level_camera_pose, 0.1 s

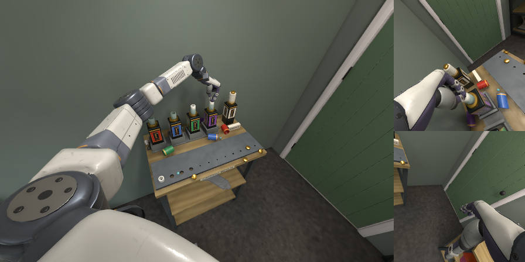R 587 373 -3, 0 100 0, 53 0 85, 96, tips 15 -12 123, 21 106 124, 4 106 125, -13 107 122, -28 104 102. L 84 403 671, 1 100 0, -92 1 -39, 0, tips 15 -42 124, 23 -50 125, 6 -50 125, -10 -41 65, -21 -39 59. Base. Head 32 44. Camera 644, 0 69 72, 100 0 0
R647593249500600500553500585096t500500500i500500500m500500500r500500500l500500500 L521601418501600500408501461000t500500500i500500500m500500500r500500500l500500500 B500500500 E500500

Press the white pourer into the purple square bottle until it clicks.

R647594250500600500553500585096 L521606418499600500408499461000t504473486i496513494m499513493r500500498l501500498
